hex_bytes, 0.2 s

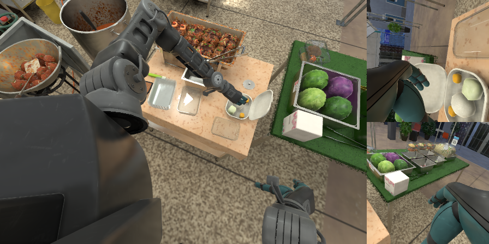R 289 490 -15, 2 96 29, 100 -3 4, 96, tips 15 -12 123, 21 106 124, 4 106 125, -13 107 122. L 298 732 437, 51 74 44, -66 0 76, 75, tips 15 -2 125, 21 -92 126, 4 -92 125, -13 -92 122. Base. Camera 890, 0 93 36, 100 0 0

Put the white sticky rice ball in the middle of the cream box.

80080080080080080000080080080080080080080080080080080080083B83D72380980080F380800800800800800800800800800800800800800800800
